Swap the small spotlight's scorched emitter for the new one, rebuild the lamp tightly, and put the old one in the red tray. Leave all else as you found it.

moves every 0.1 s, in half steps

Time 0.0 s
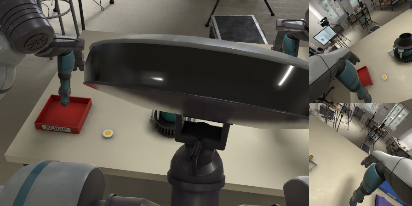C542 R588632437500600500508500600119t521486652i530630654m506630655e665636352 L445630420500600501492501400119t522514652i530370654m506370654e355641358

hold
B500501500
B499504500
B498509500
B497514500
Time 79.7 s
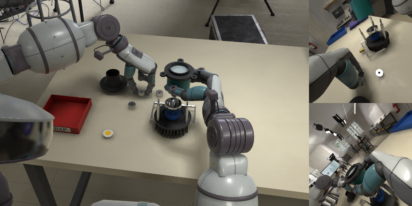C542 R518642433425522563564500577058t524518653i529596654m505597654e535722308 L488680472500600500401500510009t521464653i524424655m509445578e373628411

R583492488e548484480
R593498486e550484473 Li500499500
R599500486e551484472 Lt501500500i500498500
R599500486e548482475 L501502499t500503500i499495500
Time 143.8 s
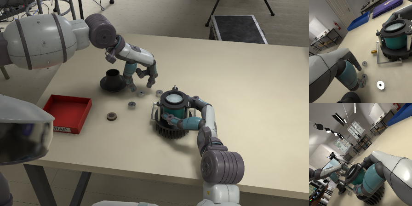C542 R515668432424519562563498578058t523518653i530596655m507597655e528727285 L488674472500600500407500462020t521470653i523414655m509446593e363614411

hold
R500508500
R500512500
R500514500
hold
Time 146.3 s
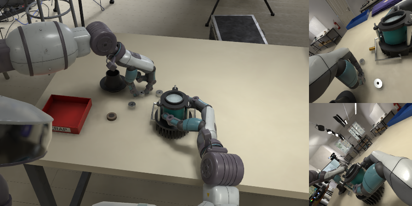C542 R515669432424518563563497578058t525518653i531597655m508597655e528727284 L488680472500600500407501462007t522462653i524423654m509446581e363618411

hold
Lm500498498
L501494501500502500500
L501476501500504500500e501484501
L508456497500508500500e504474501
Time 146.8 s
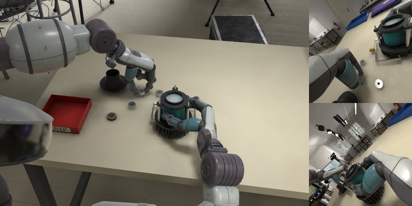C542 R515669432424518563563497578058t525518653i531597655m508597654e528727284 L488677472501600501407501464008t522462653i524423655m509444578e363617411

L516442490500514500500e513472504
L530430479500520500500e518474504
L541420470499526501500e531472506
L554416461499528501500e544470507
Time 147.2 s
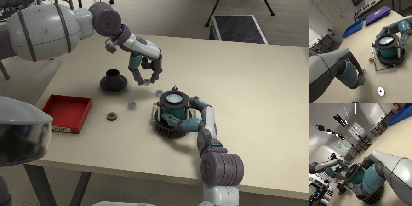C542 R515669432424518563563497577058t525518653i531597655m508597654e528727284 L494662466500600501402500478008t522462653i524423655m509444578e367611412

L562418452500530500500e549468507
L565424449500530500500e555470507
L565432449497528500500e555474504
L561444454497524500500e555478504
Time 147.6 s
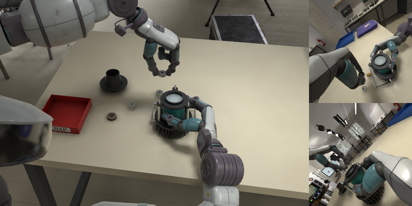C542 R515669432424518563563497578058t525518653i531597655m508596654e528727284 L507646456500600500400500498008t522462653i524423655m509444578e377605413

L555458459500522500500e551484503
L544480468500518500500e541494502
L534496478500514500500
L518510487
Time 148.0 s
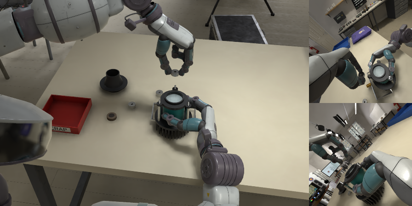C542 R515669432424518563563497578058t525518653i532597655m508597655e528726284 L515642449500600501401500510008t522462653i524423655m509444578e386603413

L509510494
L501506501497500500500
hold
L501504504
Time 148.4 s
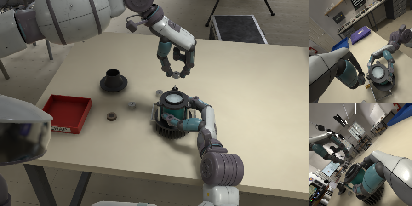C542 R515669432424518563563497578058t525518653i532597655m508597654e528726284 L515643448500600500401500510008t522462653i524423655m509444578e387604413

L501504501
L500514494
L499526487
L499532490
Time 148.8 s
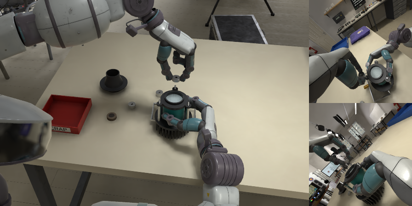C542 R515669432424518563563497578058t525518653i532597655m508597655e528726284 L515646446500600500401500510008t522462653i524423655m509444578e386605413

L499528496
L501522499
L501516501
L503516503
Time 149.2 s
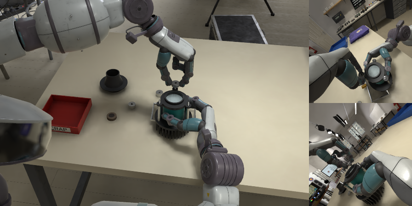C542 R515669432424518563563497578058t525518653i532597655m508597654e528726284 L515650446500600500401500510008t522462653i524423655m509444578e385608413

L501516504
Le497498500
hold
hold
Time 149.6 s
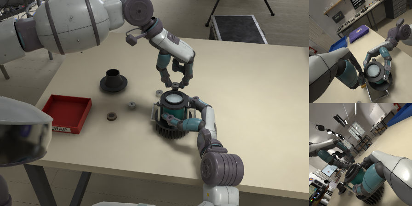C542 R515669432424518563563497577058t525518653i531597655m508597654e528727284 L515651446500600500401500510008t522462653i524424654m509444578e385608413

R500520503
hold
Lt500496499i501504499
L501506504t499500500i500501500
L500506503t500501500i500499500
hold
Lt500501500i500499500
Lt500501500
L508504503
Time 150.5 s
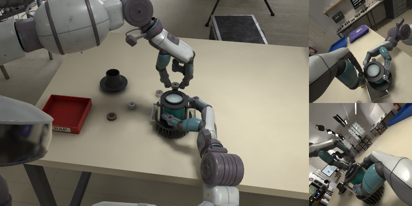C542 R515669432424518563563497578058t525518653i532597655m508597654e528727284 L515651446500600500401500510011t522464653i524422655m509444578e384608413

L520502503i499499500
L525502511
L525502526
L501504533t500493499
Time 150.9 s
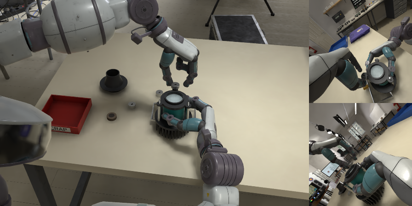C542 R515669432424518563563497577058t525518653i532597655m508597654e528727284 L519651449500600500401500510017t522470654i523421655m509444578e389609413

L465504524t500491498e467502498
L449502505501500499500t500492499i500501500
L469500483t500499500i500499500m500500502
L494502466t500502501m500502509
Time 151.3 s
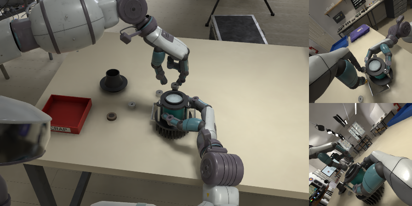C542 R515669432424518563563497577058t526518653i532597655m508596654e528727284 L512651449501600501401501510013t522462653i522414656m509444580e382609413

L500504458
L509504463i501507498
L534502480i501509498e530492502
L547504502i501508499e544492502
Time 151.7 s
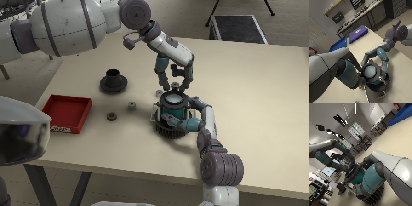C542 R515669432424518563563497577058t526518653i532597655m507596655e528727284 L516651442501600500401501510011t522465653i523420654m509446587e382608413

L534502523t499501500i500501500m500500502
L514504537i500498500m500500503
R500522503 L511504545t495494498
R500522503 L497506540t494491498
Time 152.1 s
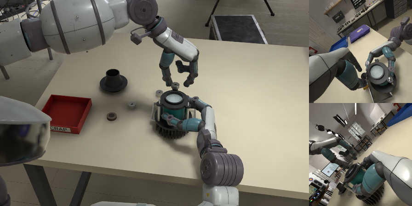C542 R515669432424518563563497577058t526518653i532597655m508596655e528727284 L518651449501600500401501510017t522470654i523419654m509446590e388608413

L465504524t496490498
L449502505t499493499e452498500
L468502484t501500500m500500501
R500520503 L496502467i500500501m500500502
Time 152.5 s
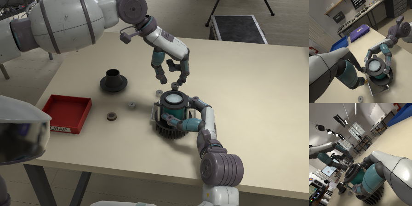C542 R515669432424518563563497577058t526518653i532597655m508596655e528726284 L512651448501600501401501510013t520463653i522413655m509446591e382609413

L502506459t501503501
L509504466i501508499
L533504482i501508498
L547502502i501507499e548492503
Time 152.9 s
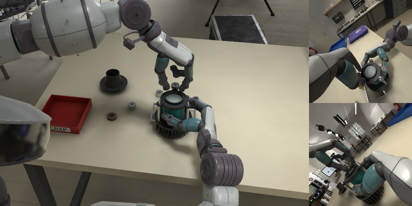C542 R515669432424518563563497577058t526518653i532597655m507596655e528726284 L516651442501600500401501510012t521466654i523420654m509446592e382609413

L534504523i500501500
L514502537i500498500
L511504545t496493498
R500520503 L497504540t495490498
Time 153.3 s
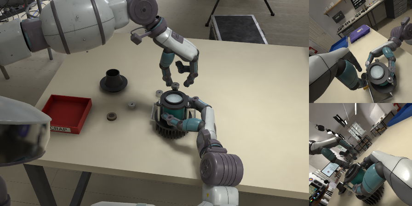C542 R515669432424518563563497577058t526518653i532597655m507596654e528727284 L518651449501600500401501510017t522470654i523419654m509446592e389609413

L465504524t497490498e472502500
L449502505t499493498e448498498
L468502484t501500500m500500501
R500522503 L494504466t501503501
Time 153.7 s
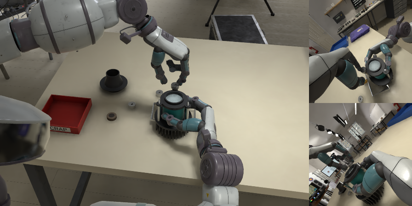C542 R515669432424518563563497577058t526518653i532597655m507596654e528727284 L512651449501600501401501510013t521463652i522413655m509446592e382609413

L502504459
L509504466i501507499
R500520503 L533504482i501508499
L547504502i500507500e548494503
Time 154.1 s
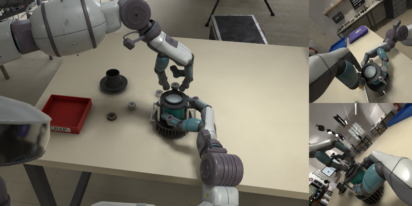C542 R515669432424518563563497577058t526518653i532597655m507596655e528727284 L516651442501600500401501510012t521465653i523420654m509446593e382609413

L534504523i500501500e538494502
L514502537i500499500
L511504545t496493499i500498500
R500520503 L497504540t494490498
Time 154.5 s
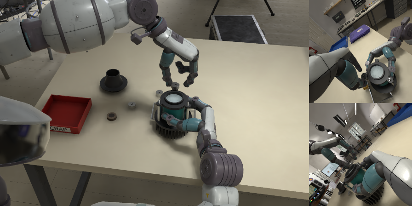C542 R515669432424518563563497577058t526518653i532597655m507596655e528727284 L518651449501600500401501510017t522471654i523419655m509446593e389608413

L465504524t496490498
L448502504t499493498
L468502484t501500500e462496498
L496504467t502502501e479490498
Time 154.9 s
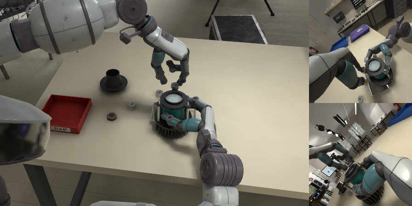C542 R515669432424518563563497577058t526518653i532597655m507596655e528727284 L512651449501600501401501510013t520463653i522413656m509446593e382609413

L502504459t501503501
L509504466i501507499
L533502482i501508499
L547504502i501507499
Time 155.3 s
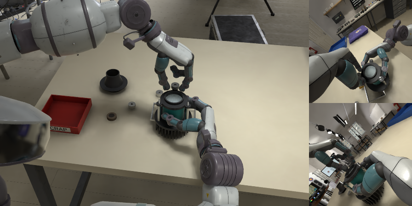C542 R515669432424518563563497577058t526518653i532597655m507596655e528727284 L516651442501600500401501510012t521465653i523420655m509446593e382608413

L532504521i500501500
R500522503 L514502537i500498500
L511504545t496494499e530500502
L507506538t495491498e521498502
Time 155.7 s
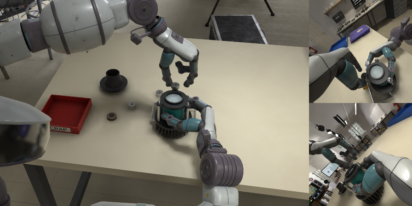C542 R515669432424518563563497577058t526518653i532597655m507596655e528727284 L518651449500600500401500510018t522471654i523419655m509446593e389609413

L490504524t496490498e494498500
L476502510t499492498
R500520503 Lt500499500
Lt501502501
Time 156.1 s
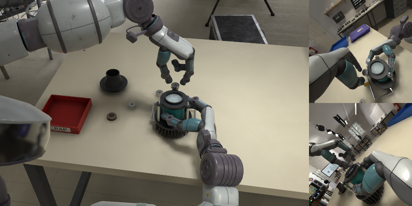C542 R515669432424518563563497577058t526518653i532597655m507596655e528726284 L515651450501600500401501511010t520462653i523419655m509446593e387609413

Lt501503501
L501504504
hold
hold
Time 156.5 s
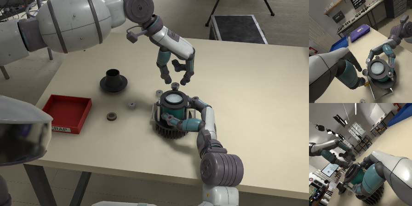C542 R515669432424518563563497577058t526518653i532597655m507596655e528726284 L515651450501600500401501511012t521465653i523419655m509446593e387609413

hold
L500504503
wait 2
L501502504
hold
L499504504
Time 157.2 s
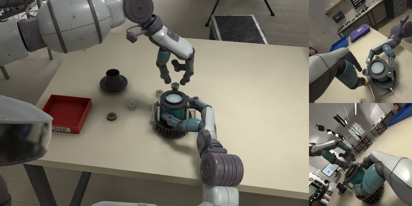C542 R515669432424518563563497577058t526518653i532597655m507596655e528726284 L515651451501600500401501510012t521465653i523419655m509446593e387609413

L486504506
L473504504
L480502489
L497502472
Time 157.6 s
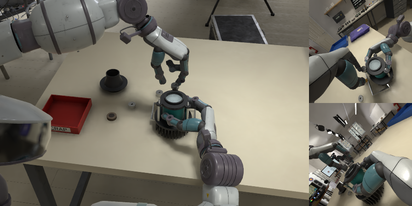C542 R515669432424518563563497577058t526518653i532597655m507596654e528726284 L511652450501600501401501510014t521465653i522416655m509446593e382610413

L503502460
L502504459i501506499e486490500
L520502472i501508499
L544502490i501508499
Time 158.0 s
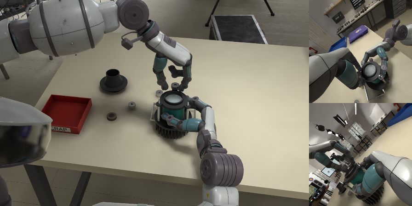C542 R515669432424518563563497577058t526519653i532597655m507596655e528727284 L514651443501600501401501510012t521465653i523419655m509446593e381608413

L542504514
L521504533i500499500
L511504542
L508506542t496492498e523500500
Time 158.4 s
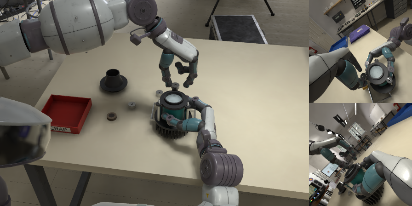C542 R515669432424518563563497577058t526518653i532597655m507596655e528727284 L518651448501600500401501510018t522471654i523419655m509446593e388609414

L483506531t497491498e492498500
L450502515t499492498e455500500
L452504494t500498500e452502500
L482502476t501501500
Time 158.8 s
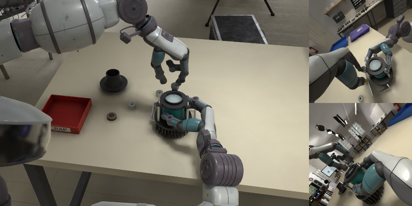C542 R515669432424518563563497577058t526518653i532597655m507596654e528727284 L511651450501600501401501510012t521463653i522415655m509446593e383609413

L503504463t500502501
L504504459i501506499
L521504470i501508499
L542502489t500501500i501509499
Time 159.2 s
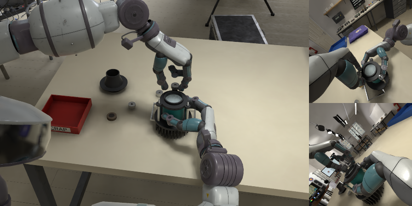C542 R515669432424518563563497577058t526519653i532597655m507596655e528727284 L514651443501600501401501510012t521465653i523418655m509446593e381609413

L542504511e544496502
L522504531i500500499e533496502
L511504542t499495499i500498500e523500500
L508506545t496492498
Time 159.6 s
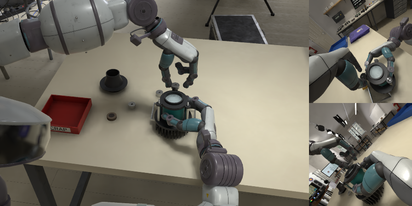C542 R515669432424518563563497577058t526518653i532597655m507596655e528727284 L518651448501600500401501510018t523471654i523420654m509446593e388608413

L481504532t497490498i500498501
L452502514t498492498
L453500493t500499500
L483502474t501502501e475494500
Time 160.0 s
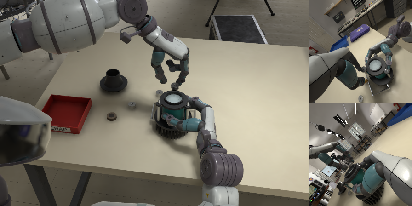C542 R515669432424518563563497577058t526518653i532597655m507596655e528727284 L511651449501600501401501510013t521463652i522414656m509446593e383610413

L503504463e484490499
L503504460i501507499
L520504472i501508498
L542506489i501509498
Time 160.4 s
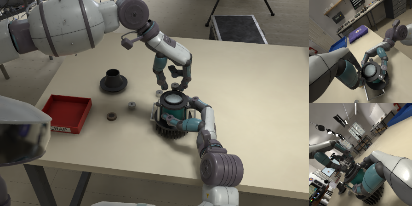C542 R515669432424518563563497577058t526519653i532597655m507596655e528726284 L514651443501600501401501510012t521465653i523419655m509446593e381608413

L544504513
L522504531i500499500
L511504542t498495499e523498500
L508504545t494492499
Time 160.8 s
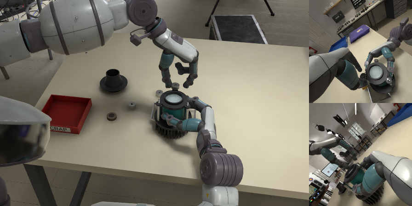C542 R515669432424518563563497577058t526518653i532597655m507596655e527727284 L518651448501600500401501510018t523471654i523420654m509446593e388609413

L483504534t495491498i500499501
L450504515t498492498
L452502494t500499499
L483502474e470494498
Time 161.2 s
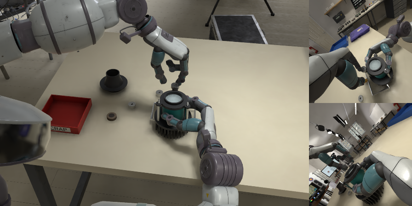C542 R515669432424518563563497577058t526518653i532597655m507596655e528727284 L511651450501600501401501510013t520463652i522414656m509446593e383610413

L504504462t501502501i500502499
L504502459t501502501i501506499
L520502472i501508498
L544502490i501508498
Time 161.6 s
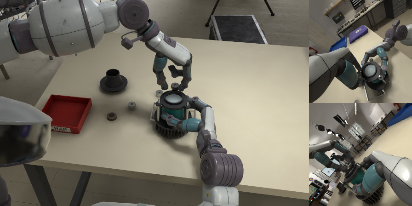C542 R515669432424518563563497577058t526518653i532597655m507596655e528727284 L514651443501600501401501510013t521466653i523419655m509446593e381609413

L544504513i501505499
L522504531i500500501e528498500
L508504542t498494499i499498501e523498500
L507506544t495492498
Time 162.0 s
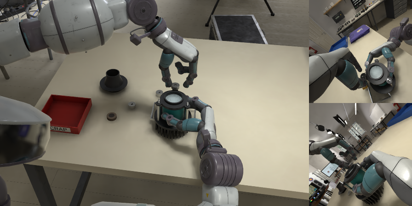C542 R515669432424518563563497577058t526518653i532597655m507596655e527727284 L518651448501600500401501510018t523471654i523420655m509446593e388608413

L483506531t496490498i500499500
L453504515t498492498
L453502496t500499500
L482502476t501502501e470494498
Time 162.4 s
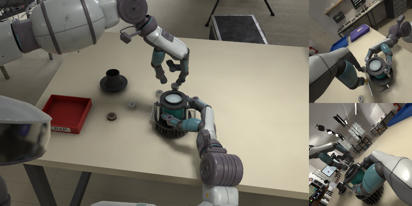C542 R515669432424518563563497577058t526518653i532597655m507596655e528727284 L511651450501600501401501510012t520463653i522414656m509446593e383610413

R503522503 L502504462e486488500
L503504458i501507499
L520504469i501509498
L544502490i501509498
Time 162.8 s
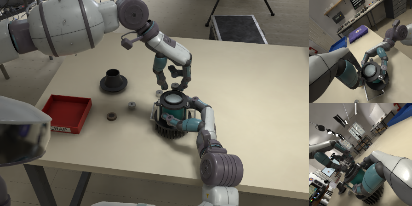C542 R515669432424518563563497577058t527518653i532597655m507596655e528726284 L514651443501600501401501510012t521465653i523419655m509446593e381608413

R503520503 L544504513
L520504528499498501500i500499501
R500520503 L491504525500486500500e489488500
L482506515500474500500t496493498i500498500e467478498
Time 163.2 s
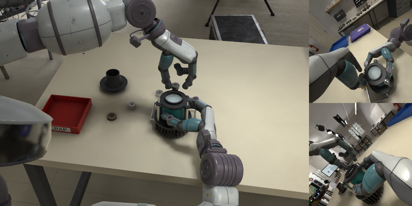C542 R515669432424518563563497577058t527518653i532597655m507596655e528727284 L516652446500600500400500504015t523468654i523419655m509446593e386608413

L486504506500478500500t496493498i500499500
hold
L500504503500498500500t499500500
Lt501501500
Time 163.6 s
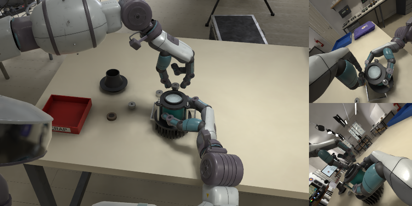C542 R515669432424518563563497577058t527518653i532597655m507596655e528727284 L515651446500600500400500497012t521464653i523419655m509446593e382606413

hold
L501504504500502500500t501501501i500504500
L501504504500506500500i500506500
L501504504500508500500t500501500i501506500
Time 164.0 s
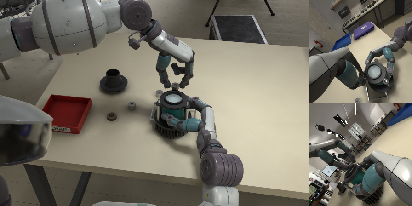C542 R515669432424518563563497577058t527518653i532597655m507596655e528727284 L515652446501600500400501499011t521466654i523422655m509446593e382606413

L503502503500510500500t500497499i500503499
L503502503500510500500t501490498i502508497m500500498
L500502503500510500500t501484496i502515495m500501496
L500502503500514500500t502483495i503517494
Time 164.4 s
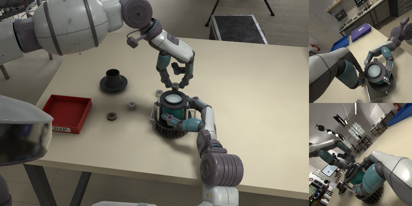C542 R515669432424518563563497577058t527518653i532597655m507596655e528727284 L515652446501600501400501506007t522462653i524423655m509446590e383608413

L501502501499522501500t501483495i503518494m500500496
L501502501499530501500t501482495i503520493m500500496
L501502501500532500500i504521493m500500496e527512502
L501502501500528500500m500500496
